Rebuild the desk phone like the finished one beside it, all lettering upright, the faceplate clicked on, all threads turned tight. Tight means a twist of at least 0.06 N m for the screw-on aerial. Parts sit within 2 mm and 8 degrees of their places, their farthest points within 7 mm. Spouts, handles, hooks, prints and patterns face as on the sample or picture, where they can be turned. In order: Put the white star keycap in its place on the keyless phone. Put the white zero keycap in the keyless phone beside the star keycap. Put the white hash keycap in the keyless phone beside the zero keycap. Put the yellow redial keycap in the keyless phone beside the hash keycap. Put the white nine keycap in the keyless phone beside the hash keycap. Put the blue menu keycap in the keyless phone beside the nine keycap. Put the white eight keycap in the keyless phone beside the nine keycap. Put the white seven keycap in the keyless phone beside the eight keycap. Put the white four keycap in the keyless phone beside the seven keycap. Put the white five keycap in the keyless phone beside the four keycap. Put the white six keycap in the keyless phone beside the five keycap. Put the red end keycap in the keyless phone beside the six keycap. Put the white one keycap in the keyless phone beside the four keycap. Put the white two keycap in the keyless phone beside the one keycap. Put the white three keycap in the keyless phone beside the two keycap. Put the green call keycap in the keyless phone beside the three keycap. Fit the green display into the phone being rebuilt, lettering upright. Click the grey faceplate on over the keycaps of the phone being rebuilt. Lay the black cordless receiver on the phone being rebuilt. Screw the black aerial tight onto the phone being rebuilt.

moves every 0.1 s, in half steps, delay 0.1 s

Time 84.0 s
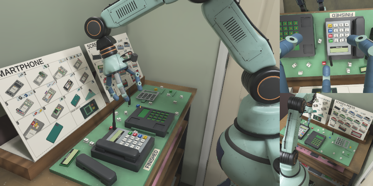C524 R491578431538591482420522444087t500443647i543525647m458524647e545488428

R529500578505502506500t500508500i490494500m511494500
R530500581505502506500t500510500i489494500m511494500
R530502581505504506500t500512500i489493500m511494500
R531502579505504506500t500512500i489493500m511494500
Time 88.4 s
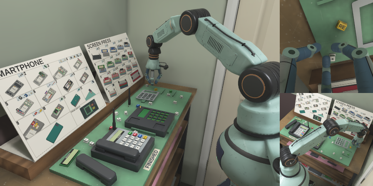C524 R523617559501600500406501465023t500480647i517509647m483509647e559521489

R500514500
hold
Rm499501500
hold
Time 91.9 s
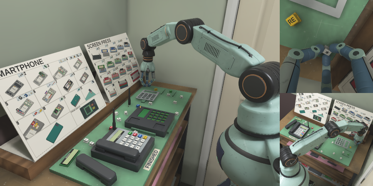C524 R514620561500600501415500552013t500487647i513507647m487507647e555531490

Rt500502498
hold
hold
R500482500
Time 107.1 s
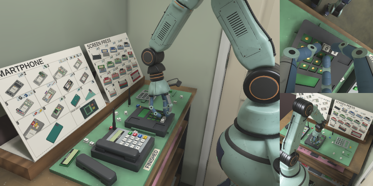C524 R528612454521595477462486409023t500480647i517509647m483510647e557483441

hold
R502484504502504501500
R508472513504508501500
R522478539509524497500
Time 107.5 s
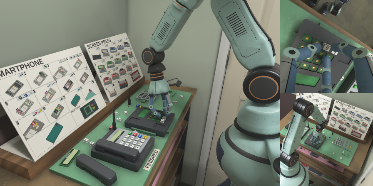C524 R528611454520595475460485410023t500480647i517509647m483510647e558482441

R533492566515542496500
R540498580518550495500
R541502581518552495500
R541504581518554495500
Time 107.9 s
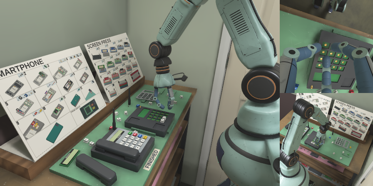C524 R534608467516597480437494423023t500480647i517509647m483510647e564480444

R541502581517554497500
R542502580516552498500
R543504583516554498500
R541502581516554498500
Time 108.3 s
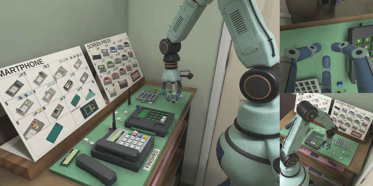C524 R544609485510599486411503455023t500480647i517509647m483510647e569480450

R540502583516554501500
R541502581513552502500
R541502581513554502500
R541504581512554503500
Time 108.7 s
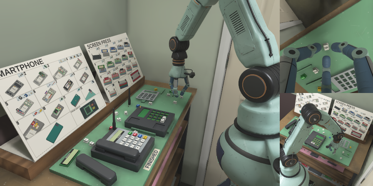C524 R553609504505600493400505495023t500480647i517509647m483510647e573481457

R539506575511550505500
R529506556509538504500
R520506535506524502500
R508502517503512499500
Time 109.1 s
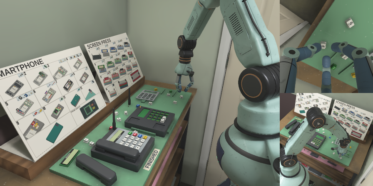C524 R561610520500600499405500532023t500480647i517509647m483510647e577484464

hold
hold
hold
hold
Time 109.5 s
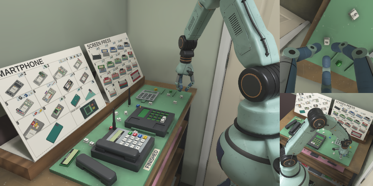C524 R562610522500600501407500537023t500480647i517509647m483510647e577485465

R500514500
R500528500
R498536499500502500500
R497538501
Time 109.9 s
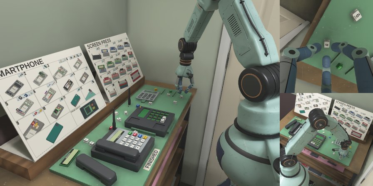C524 R562614522500600501407500537023t500480647i517509647m483510647e576486467

R498534499
R500524500
R500512500
hold
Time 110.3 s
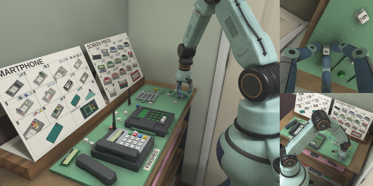C524 R561621522500600501407500537023t500480647i517509647m483510647e575490471

R500500500
hold
Rt500506500i495498500m505497500
hold
Rt500506500i495497500m505497500
Rt500506500i495497500m505497500
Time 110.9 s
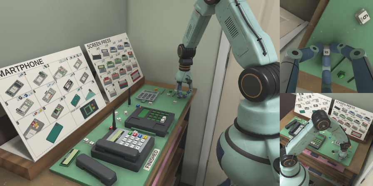C524 R561621522500600501407500537015t500485647i514508647m487508647e575490471

Rt500502498i497498498m503498498
Rt500503498i496498497m503498497
hold
Rm503499499
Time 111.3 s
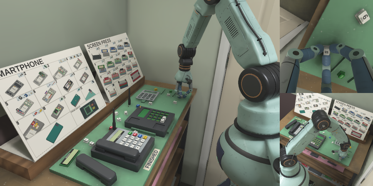C524 R561621522500600501407500537013t500486647i513508647m488507646e575490471

Ri497498499
hold
hold
R500484500
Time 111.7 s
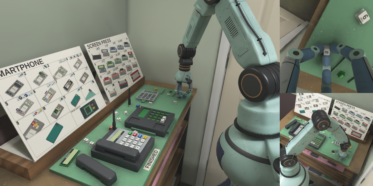C524 R561621522500600501407500537013t500486647i513508647m488508647e575490471

R497468493500502500500
R484460467497508498500
R468460437492516494500
R457464417491520492500
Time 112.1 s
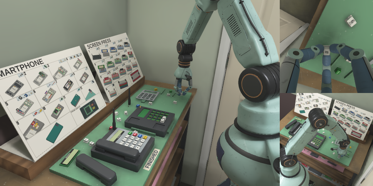C524 R559614517501600499409502541013t500486647i513508647m488508647e575486466

R454472408490524490500
R453480402490524490500
R452484404490524490500
R452488404488524489500
